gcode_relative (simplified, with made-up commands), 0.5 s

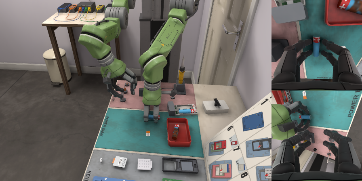R 579 -160 931, -5 41 -91, -7 -91 -40, 37, tips 18 -26 146, 18 27 147, -18 26 146, -18 -26 147. L 625 -59 840, -1 0 -100, 100 -7 -1, 26, tips 19 21 147, 18 -21 147, -18 -21 147, -18 21 147. Base. Camera 1243 -68 1440, -79 -7 -61, -6 100 -3

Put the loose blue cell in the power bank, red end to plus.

T1 G91 G1 X0.0 Y0.0 Z0.0 A0.0 B0.0 C0.0 S20.7
T1 M100 (thumb) 0.0 9.1 -0.1
T1 M100 (index) 0.0 -8.4 -0.6
T1 M100 (middle) 0.0 -7.9 -0.5
T1 M100 (ring) 0.0 8.3 -0.5
T2 G91 G1 X-0.5 Y0.6 Z-1.0 A0.0 B0.0 C0.0 S0.1
T2 M100 (thumb) 0.0 -12.4 -2.9
T2 M100 (index) 0.0 13.0 -3.0
T2 M100 (middle) 0.0 13.2 -2.9
T2 M100 (ring) 0.0 -12.8 -3.1
